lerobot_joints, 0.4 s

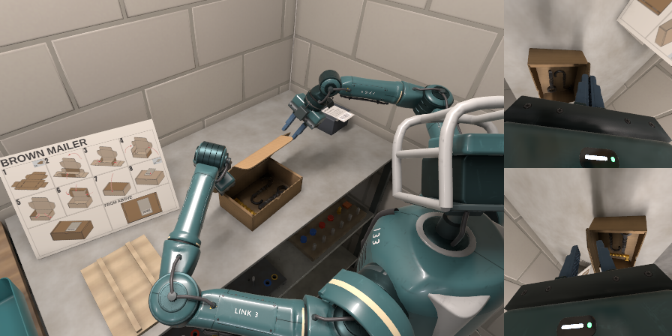R joints 115 43 -102 87 -72 67 -55, 575 -168 181, 36 34 -87, -91 -6 -40, 32. L joints 95 44 -74 97 -94 81 -34, 551 156 172, 41 -28 -87, 91 10 40, 2. Torso joints 313. Base. Camera -18 516 825, 56 -49 -67, -66 -75 0
{"right_j1.pos": 114.9, "right_j2.pos": 43.1, "right_j3.pos": -102.3, "right_j4.pos": 86.9, "right_j5.pos": -72.1, "right_j6.pos": 66.6, "right_j7.pos": -54.8, "right_grip.pos": 29, "left_j1.pos": 95.1, "left_j2.pos": 44.4, "left_j3.pos": -74.2, "left_j4.pos": 96.9, "left_j5.pos": -93.6, "left_j6.pos": 80.7, "left_j7.pos": -34.2, "left_grip.pos": 2, "t1.pos": 312.6, "forward.pos": 0.0, "left.pos": 0.0, "turn_left.pos": 0.0}

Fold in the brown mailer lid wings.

{"right_j1.pos": 114.1, "right_j2.pos": 43.1, "right_j3.pos": -102.7, "right_j4.pos": 88.0, "right_j5.pos": -73.3, "right_j6.pos": 64.8, "right_j7.pos": -52.8, "right_grip.pos": 0, "left_j1.pos": 95.1, "left_j2.pos": 44.3, "left_j3.pos": -74.2, "left_j4.pos": 96.9, "left_j5.pos": -93.6, "left_j6.pos": 80.7, "left_j7.pos": -34.3, "left_grip.pos": 0, "t1.pos": 312.6, "forward.pos": 0.0, "left.pos": -0.2, "turn_left.pos": 0.0}
